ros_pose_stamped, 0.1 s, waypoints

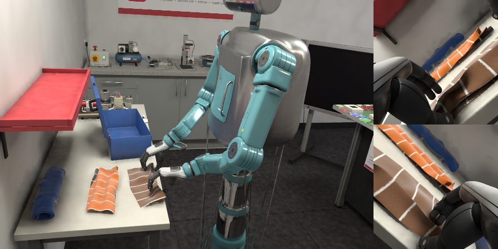R 380 -105 22, 17 1 -99, 98 5 17, 32, tips 15 23 124, 21 71 125, 4 69 126. L 371 81 30, 47 -2 -88, -88 4 -47, 35, tips 15 -22 124, 21 -73 125, 4 -72 125. Base. Camera 512 1192 768, -20 -91 -37, -98 19 6
right_pose: {position: {x: 0.3804, y: -0.1053, z: 0.0219}, orientation: {x: 0.688, y: 0.721, z: 0.062, w: 0.059}}
right_gripper: {position: 0.0320}
right_thumb: {thumb_x: 0.0153, thumb_y: 0.0233, thumb_z: 0.1244}
right_index: {index_x: 0.0208, index_y: 0.0709, index_z: 0.1252}
right_middle: {middle_x: 0.0039, middle_y: 0.0695, middle_z: 0.1256}
left_pose: {position: {x: 0.3714, y: 0.0814, z: 0.0303}, orientation: {x: -0.672, y: 0.701, z: -0.174, w: 0.165}}
left_gripper: {position: 0.0354}
left_thumb: {thumb_x: 0.0151, thumb_y: -0.0220, thumb_z: 0.1243}
left_index: {index_x: 0.0207, index_y: -0.0725, index_z: 0.1250}
left_middle: {middle_x: 0.0039, middle_y: -0.0722, middle_z: 0.1253}
base: {forward: 0.0000, left: 0.0000, turn_left: 0.000}

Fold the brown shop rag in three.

right_pose: {position: {x: 0.3819, y: -0.1049, z: 0.0209}, orientation: {x: 0.688, y: 0.720, z: 0.068, w: 0.062}}
right_gripper: {position: 0.0191}
right_thumb: {thumb_x: 0.0154, thumb_y: 0.0297, thumb_z: 0.1244}
right_index: {index_x: 0.0208, index_y: 0.0648, index_z: 0.1252}
right_middle: {middle_x: 0.0039, middle_y: 0.0603, middle_z: 0.1257}
left_pose: {position: {x: 0.3723, y: 0.0816, z: 0.0293}, orientation: {x: -0.672, y: 0.701, z: -0.174, w: 0.166}}
left_gripper: {position: 0.0239}
left_thumb: {thumb_x: 0.0152, thumb_y: -0.0281, thumb_z: 0.1243}
left_index: {index_x: 0.0206, index_y: -0.0664, index_z: 0.1250}
left_middle: {middle_x: 0.0039, middle_y: -0.0645, middle_z: 0.1253}
base: {forward: 0.0002, left: 0.0000, turn_left: 0.000}
